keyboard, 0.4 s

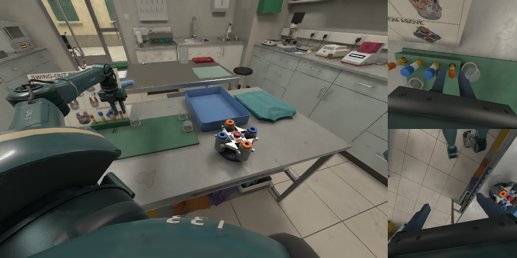R 351 154 86, 0 100 0, -82 0 57, 110. L -400 387 591, -2 100 0, 99 2 14, 29. Base. Head 35 41. Camera 487, 0 66 76, 100 0 0

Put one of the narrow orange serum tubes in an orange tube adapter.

L> f4
